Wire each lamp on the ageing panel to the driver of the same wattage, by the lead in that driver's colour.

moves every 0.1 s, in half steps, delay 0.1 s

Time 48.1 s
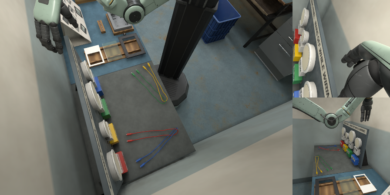C568 R428612361500600500471500404115t519487648i527625649m505626650r484626645e491616409

hold
Rm500498500
Ri497500500m500477498r500488501
Ri495500500m501448482r500451492
Ri493500499m502436455r502430465
Rm502455450r503442438
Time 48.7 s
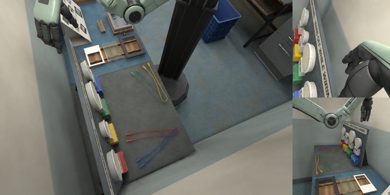C568 R428612361500600500471500404091t519487648i522623649m506571629r483574634e491616409

Rm502481466r503474446
Rm501496487
Rm500499493r500500492
Ri500501500m500500494
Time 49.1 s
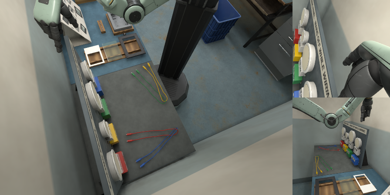C568 R428612361500600500471500404080t520487647i520621650m508553594r486548581e491616409

R509500505495502504500t500503501i500497500
R524502511487506513500t500507501i500493500
R545506523484508515500t500510501i500491500
R563512534484510513500t500511500i500491500
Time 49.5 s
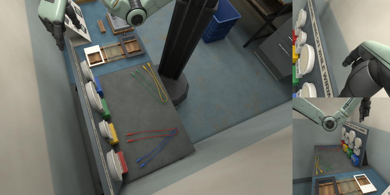C568 R433613364492599493467490406069t520494649i520613650m508553590r486548580e496625412

R571522540485516507500t500510500i500490500
R573538549487530497500t500510500i500490498
R573552554488544489500t500510500i500489492
R569568560490552482500t500510495i501490486
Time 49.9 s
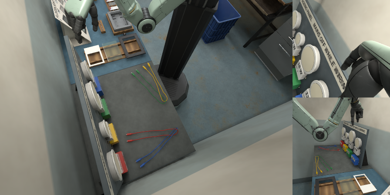C568 R449621374488598484447480418049t520507649i520599647m508552590r486548580e512643420

R562582563495554478500t501511488i502491484
R551592562499556473500t501509484i502492489
R541598560499556470500t501507486i501491495
R533604556499558473500t501507491i501490499
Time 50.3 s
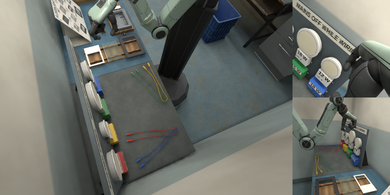C568 R461640388500599483415491448030t521521633i522587631m508552590r486548580e533657426

R526608554497560477500t501509496i501495500
R522604549494558487500t501510499i501495500
R520600543493554495500
R516602539492556499500t500502500
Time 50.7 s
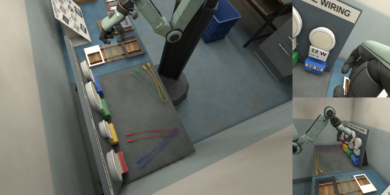C568 R466662398503597477401500489015t522531629i523579631m508552590r486548580e557665430

R513610535490560500500t500501500
R511612530491558502500t500502500
R509604524493552504500t500500499i500498499r500500499
R507586515494544505500t500501500i499500500
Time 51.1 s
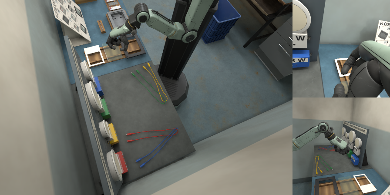C568 R468686405491595470405501532013t522533629i524578631m508552590r486548580e580667434

R504566507495534504500t500501500i500501500
R503544503497522503500i500501500
R500520500
R500506500
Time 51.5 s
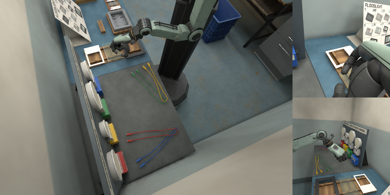C568 R468695406484594470412500548012t522534629i523578630m508552590r487548579e585666436

hold
hold
B500500502
B501500510
B502500521
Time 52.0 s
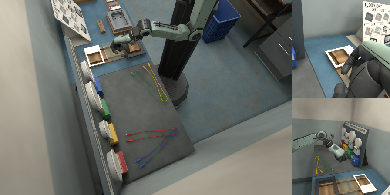C568 R468695405484594470412500547012t522534629i523578630m508552590r487548579e586666436

B504500531
B505500539
R500500497 B505500547
B506500554
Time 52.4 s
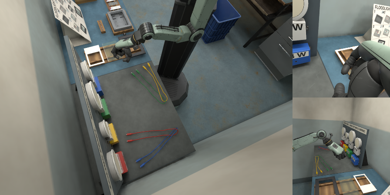C568 R473696392487594468407500538012t522534629i523578630m508552590r487548579e587666435

B507500558
R502500499 B507500561
B507500562
B507500561
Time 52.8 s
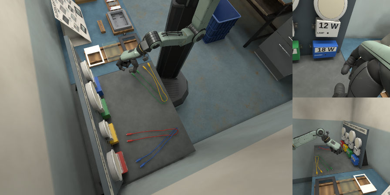C568 R486696370493594467402500520012t522534629i523578630m508552590r487548579e590666433

B506500557
B506500552
B505500546
B504500538
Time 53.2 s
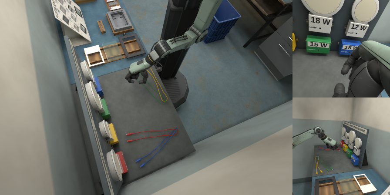C568 R501695352499594466400500503012t522534629i523578630m508552590r487548579e592666432

B503500529
R498498501 B503500519
B502500509
R498500501 B505500502
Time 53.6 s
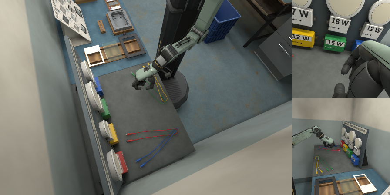C568 R509695345502594466400500495012t522534629i523578630m508552590r487548579e593666432

B513500499
B525500499
B536500500
B544500501
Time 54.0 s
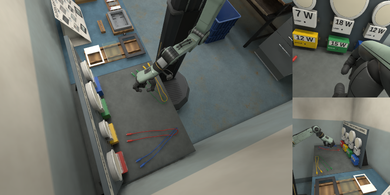C568 R510695338502594465400500495012t522534629i523578630m508552590r487548579e596666422

B550500501
R500500500 B554500501
B556500500
B555500500
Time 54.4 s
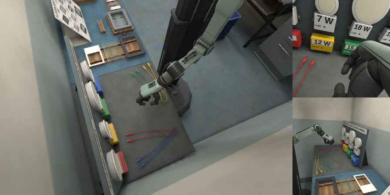C568 R516695315502594466400500495012t522534629i523578630m508552590r487548579e601666399

B551500500
B545500500
B537500500
B527500500
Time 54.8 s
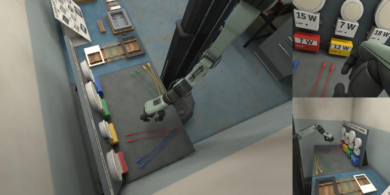C568 R521696294502594466400500495012t522534629i523578630m508552590r487548579e606666379

B516500500
hold
hold
hold
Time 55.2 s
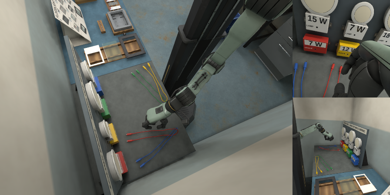C568 R523696288502594466400500495012t522534629i523578630m508552590r487548579e607666375

hold
hold
R498510481500504500500
R495520465497510500500
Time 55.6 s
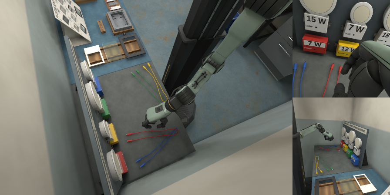C568 R522696288501594466400500496012t522534629i523578630m508552590r487548579e606666374

R491530451496516501500
R487542436496520501500
R488556425493524501500
R487566420493526501500
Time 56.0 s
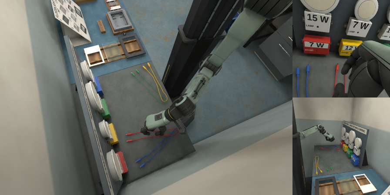C568 R520704276497593463400500509012t522534629i523578630m508552590r487548579e600667367

R488572425494526502500
R490574434494526502500
R493574447494522502500
R496572460494518502500
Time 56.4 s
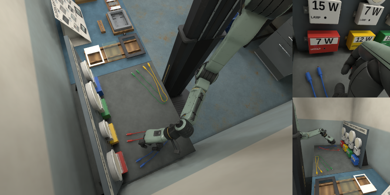C568 R517720259488591460404500529012t522534629i523578630m508552590r487548579e593665352

R498562476496510501500
R498548488
R499534498
R500522503
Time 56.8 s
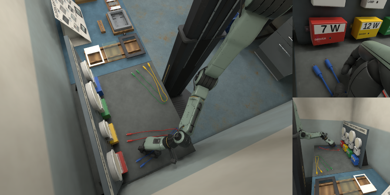C568 R516733254485590459406500535012t522534629i523578630m508552590r487548579e591664347

R500510500
R498502501
hold
hold
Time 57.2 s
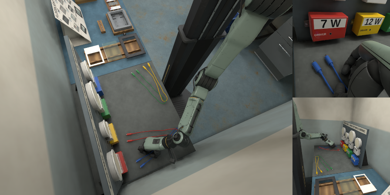C568 R516735255485590459406500534012t522534629i523578630m508552590r487548579e591664347

R496500511
R493500523500502500500
R492500532500504500500
R491500536500506500500
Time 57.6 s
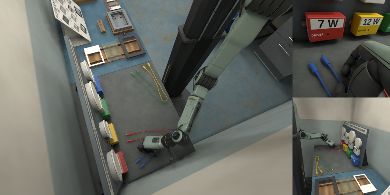C568 R515735258485590459406500535012t522534629i523578630m508552590r487548579e591665350

R485500535500510500500
R484502534500510500500
R481500524500510500500
R474500513501514502500
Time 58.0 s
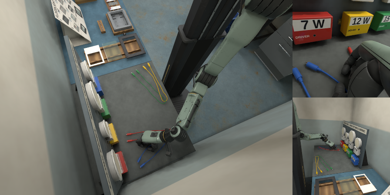C568 R512735266482590460409500541012t523534629i523578630m508552590r487548579e592665352

R469500497501514502500
R469500484500514500500
R471500474500514500500
R473500470500512500500
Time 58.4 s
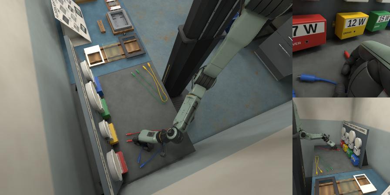C568 R505735264478590462414500551012t522534629i523578630m508552590r487548579e587663344

R475498466502512499500
R479498465502510499500
R483500470501506502500
R488500479501504502500
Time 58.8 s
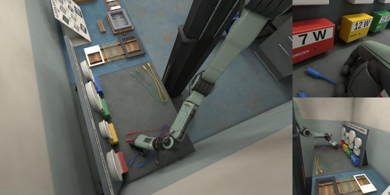C568 R500735257475590464418500558012t522534629i523578630m508552590r487548579e581659333

R494498489
hold
R502500499
hold
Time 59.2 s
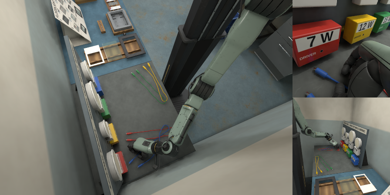C568 R499735255474590465419499559012t522534629i523578630m508552590r487548579e580658331

hold
hold
hold
R503502497t500501500i500498500
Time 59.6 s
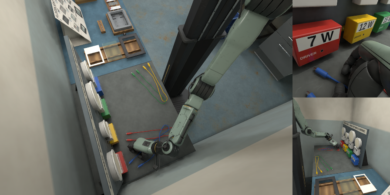C568 R499735255474590465419499559012t522534629i523578630m508552590r487548579e580658331

R508502494t500505500i500495500
R506502495
Ri501495500
Ri501495500
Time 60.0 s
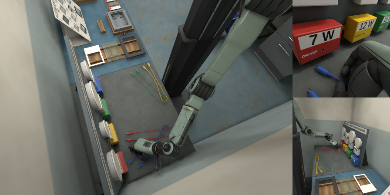C568 R500735254474590465419500559006t523538629i524574631m508552590r487548579e580657330

Rt500501500i501495500
R498502501t499502500i500495500
Rt499503500i500495500
Rt499504500i500495500
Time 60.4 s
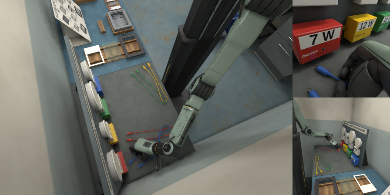C568 R500735254474590465419500559001t523540629i524568631m508552590r487548579e580657330

Rt500504500i501495500
R504498505t500504500i501495499
R508496509t500504500i501495499
R515494519t500505500
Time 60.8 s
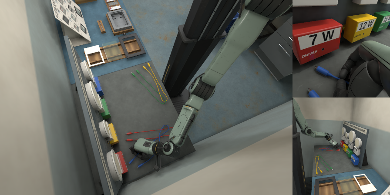C568 R500735255474590465419500559000t522544629i525563631m508552589r487548579e581658332

R523494528
R530498530500502500500t500503498i500497498
R528502528500504500500t501506496i501493495m500500497r500501498
R520504522500506500500t501509495i502490494m500500496r500500496
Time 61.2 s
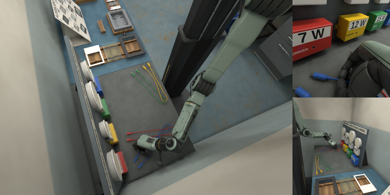C568 R506734261474590465420500560000t522545630i525563631m508552589r486548579e586662339

R513504516t501510495i502490494m500500496
R506504508500502500500m500500496r500500497
Rm500500496r500500497
Rm500500496r500500497
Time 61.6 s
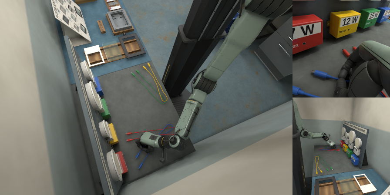C568 R508735264473590466421500562000t522545629i525562631m508553584r486549575e587662341

Rm500500496r500501497
Rr500501497
Rt501505497i501497497m500500501r500500501
Rt500496499i499508499m500501504r500499505
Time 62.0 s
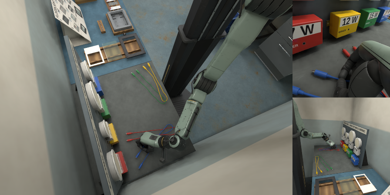C568 R508735263473590466421500562000t522545629i525562631m508553579r486549571e587662341

Rt500489501i498515500m500500505r500499507
R498500501t500488502i498516500r500500506
Rt500492501m500500503r500500504
Ri500503500m500500505
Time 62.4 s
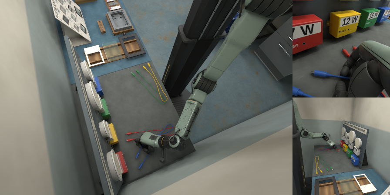C568 R508735264473590466421500562010t522536629i523578630m508553585r487548579e587662341

Rt500498499
Rt500499499i500499500
hold
R500498500t500501500
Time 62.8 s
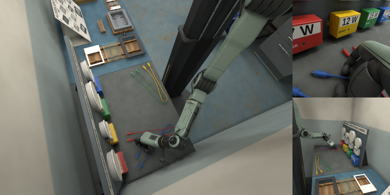C568 R508735264473590466421500562013t522533628i524579630m508553589r487548580e587662341

hold
hold
R500496500500498500500
R499492496500496500500
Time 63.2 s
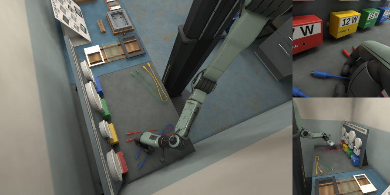C568 R508734264473590466421500562012t522534629i523579630m508553589r487548580e587662341

R495486491500494500500
R490482485500492500500
R489484480500492500500
R489490480
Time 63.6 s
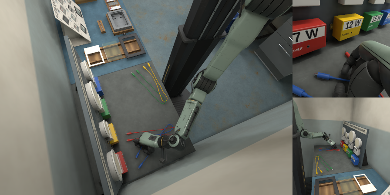C568 R506731261475590465418500558012t522534629i523579630m508553589r487548580e587662341

R494496489500498500500
hold
hold
hold
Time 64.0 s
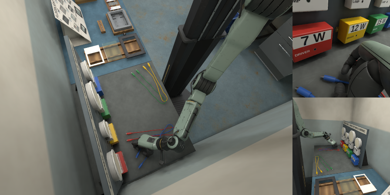C568 R505730259475590464417500556012t522534629i523579630m508553589r487548580e586662340

R502500499
hold
R502500496
hold
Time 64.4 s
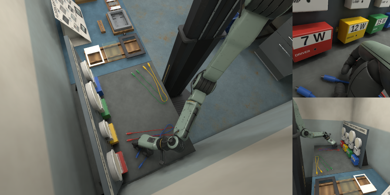C568 R505730259475590464417500556012t522534629i523579630m508553589r487548580e586662339

hold
hold
R488506489497494500500t500503500i500497500
R478514479496486501500t500504500i500495500
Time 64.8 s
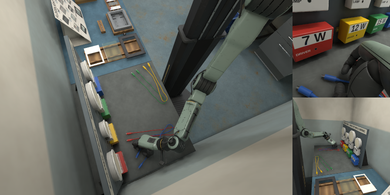C568 R505731257476590463416500555011t522535629i523578630m508553589r487548580e585661339

R479516481497484503500t500504500
R487512487498488501500i501495500
R495512494498492501500t500502500i501495500
R499512498i501495500
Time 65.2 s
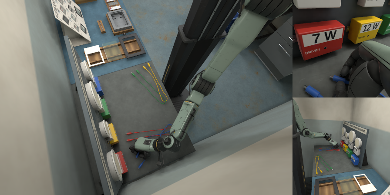C568 R502734254479589460412500547004t523539629i524572631m508553589r487548580e583661338

Rt499502500i500495500
R498502501t499503500i500495500
Rt500504500i500498500
Rt500501499i500498499
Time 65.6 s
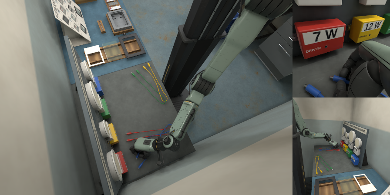C568 R501735254479589459411500546000t522541629i524567631m508553589r487548580e583661338

Rt501505497i501495496m500500497r500500497
Rt501509495i502491494m500500496r500500496
Rt501508497i502492496
Rt500504498i501496498m500500496r500500496
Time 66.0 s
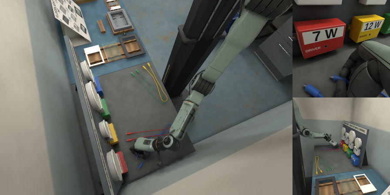C568 R501735254479589459411500546000t523542628i525567630m508553586r487548576e583661338

Rt500503499i500497499m500500496
Rm500500496r500500497
Rm500500496r500501497
Rm500500496r500501497
